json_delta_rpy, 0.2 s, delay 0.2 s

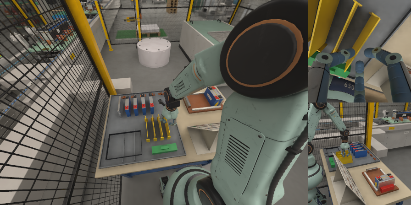R 355 64 119, 0 -1 -100, 0 -100 1, 21, tips 0 -19 147, 16 9 146, -16 9 147. Base. Camera 44 199 705, 63 -9 -77, -14 -99 0

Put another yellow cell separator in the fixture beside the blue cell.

{"arm": {"position": {"x": 0.0, "y": 0.3, "z": -4.9}}}
